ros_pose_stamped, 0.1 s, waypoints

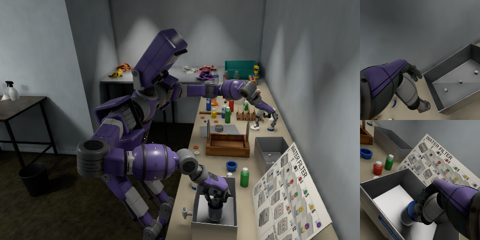R 495 -269 146, 0 0 -100, 86 51 0, 22, tips 15 29 124, 23 65 125, 6 66 125, -10 42 58. L 599 327 192, 0 0 -100, -93 -36 0, 64, tips 15 -7 124, 24 -86 125, 6 -86 125, -10 -40 66. Base. Camera 689 -962 818, -38 82 -43, 92 40 -4
right_pose: {position: {x: 0.4954, y: -0.2693, z: 0.1461}, orientation: {x: 0.496, y: 0.868, z: -0.001, w: 0.001}}
right_gripper: {position: 0.0216}
right_thumb: {thumb_x: 0.0147, thumb_y: 0.0288, thumb_z: 0.1239}
right_index: {index_x: 0.0234, index_y: 0.0651, index_z: 0.1249}
right_middle: {middle_x: 0.0059, middle_y: 0.0657, middle_z: 0.1254}
right_ring: {ring_x: -0.0103, ring_y: 0.0417, ring_z: 0.0577}
left_pose: {position: {x: 0.5987, y: 0.3269, z: 0.1916}, orientation: {x: 0.824, y: -0.566, z: 0.000, w: 0.002}}
left_gripper: {position: 0.0640}
left_thumb: {thumb_x: 0.0151, thumb_y: -0.0071, thumb_z: 0.1242}
left_index: {index_x: 0.0240, index_y: -0.0859, index_z: 0.1251}
left_middle: {middle_x: 0.0062, middle_y: -0.0862, middle_z: 0.1252}
left_ring: {ring_x: -0.0100, ring_y: -0.0405, ring_z: 0.0662}
base: {forward: 0.0000, left: 0.0000, turn_left: 0.000}

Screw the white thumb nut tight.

right_pose: {position: {x: 0.4964, y: -0.2704, z: 0.1461}, orientation: {x: 0.577, y: 0.817, z: 0.000, w: 0.000}}
right_gripper: {position: 0.0066}
right_thumb: {thumb_x: 0.0167, thumb_y: 0.0470, thumb_z: 0.1183}
right_index: {index_x: 0.0220, index_y: 0.0563, index_z: 0.1222}
right_middle: {middle_x: 0.0053, middle_y: 0.0555, middle_z: 0.1218}
right_ring: {ring_x: -0.0103, ring_y: 0.0419, ring_z: 0.0562}
left_pose: {position: {x: 0.5988, y: 0.3266, z: 0.1912}, orientation: {x: 0.824, y: -0.566, z: 0.000, w: 0.002}}
left_gripper: {position: 0.0641}
left_thumb: {thumb_x: 0.0151, thumb_y: -0.0066, thumb_z: 0.1243}
left_index: {index_x: 0.0240, index_y: -0.0861, index_z: 0.1251}
left_middle: {middle_x: 0.0062, middle_y: -0.0864, middle_z: 0.1252}
left_ring: {ring_x: -0.0100, ring_y: -0.0407, ring_z: 0.0649}
base: {forward: -0.0002, left: 0.0000, turn_left: 0.000}
